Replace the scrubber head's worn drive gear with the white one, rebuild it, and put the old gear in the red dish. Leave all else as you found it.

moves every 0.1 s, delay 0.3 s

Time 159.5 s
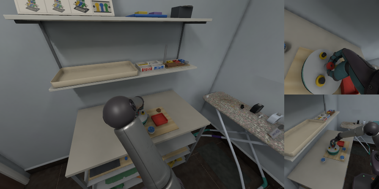C535 R488654409499600499524501597020t514529623i524565625m506564624r490543556l478542551e472559306

R499498500500571498500
R499499500500576498500e486577537
R500499500500580498500
R500499500500574498500t503513496i499493498m500494498
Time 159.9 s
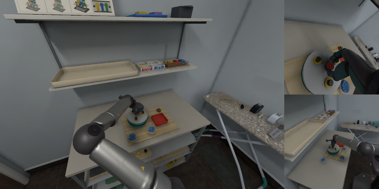C535 R488654409499600499576502565020t514529623i524565625m506565624r490543556l478542551e450586304

R501499499500554498500t501503500i500498500m500498500
R501499499500524499500t500498500i500501500m500501500
R501499498500484500500t500497500i500504500m500503500e491496486
R501499498499451501500t501494500i500506500m500506500r500499501l500500501
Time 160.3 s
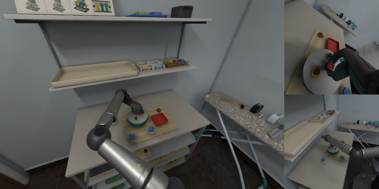C535 R487654409500600500600500491022t513529624i524565625m506566625r490543556l478542551e454602320

R501499498500431500500t502494500i500507500m500507500r500498504l500498504e476468444
R502498498500424499500i500504500m500504500l500499503
R502499498501425499500i500501500r500499507l501499504e506438460
R503499498501428499500r500499505
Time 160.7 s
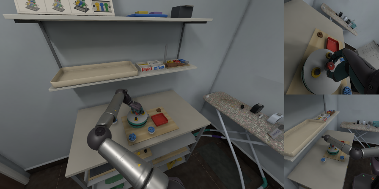C535 R487654409499600500597502524033t514523624i524572625m506572625r490542557l478541552e450597312

R503500498501434499500t500500501r500500504l501498504
R503500498502440499500r500500502
R502499499502444500500r500500502l500499503
R501498499502447500500
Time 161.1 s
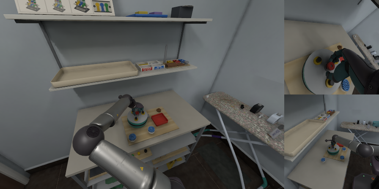C535 R488654409499600498550502587037t515521624i524573625m506573625r490540564l479540556e456574303

R500495500502449501500e603452529
R500494500502450501500
R500493501502446501500
R500494501501437501500e572500533
